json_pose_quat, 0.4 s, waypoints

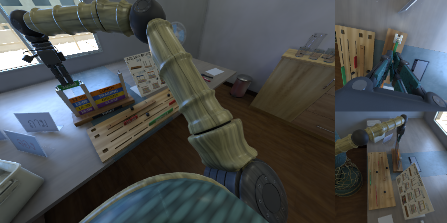R 851 61 258, -8 0 -100, 100 1 -8, 5. Camera 117 -49 545, 58 -43 -69, -59 -81 0
{"arm": {"position": [0.851, 0.061, 0.258], "rotation": [0.030, -0.704, -0.709, 0.028], "gripper": 0.005}}

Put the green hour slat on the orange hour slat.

{"arm": {"position": [0.851, 0.060, 0.254], "gripper": 0.000}}
